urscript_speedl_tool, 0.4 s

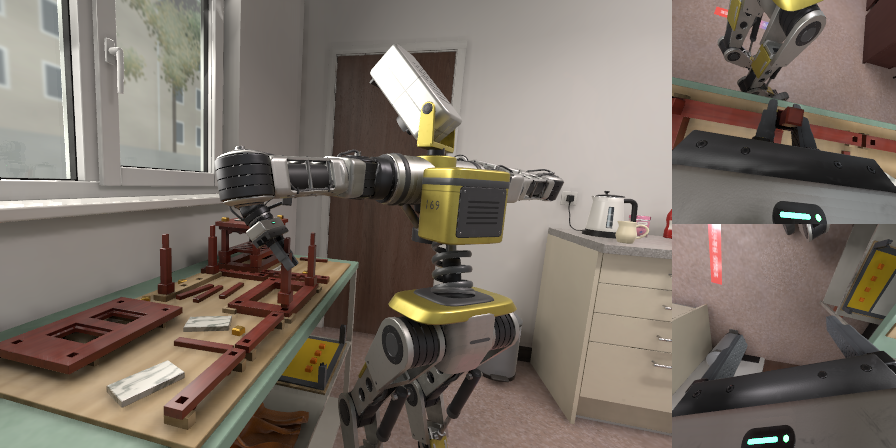R 458 112 1208, 0 100 0, -98 0 -21, 110. L -101 204 769, 63 77 -15, -24 0 -97, 19. Base. Camera 357, 1 13 99, 100 -5 0

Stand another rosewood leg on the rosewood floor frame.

speedl(in_tool([0.000, 0.000, 0.000, 0.00, 0.00, 0.00]), a=5) # right
rq_move(0) # right
speedl(in_tool([-0.017, 0.000, 0.017, 0.00, 0.00, 0.00]), a=5) # left
rq_move(254) # left
set_base([0.000, 0.000, 0.000])
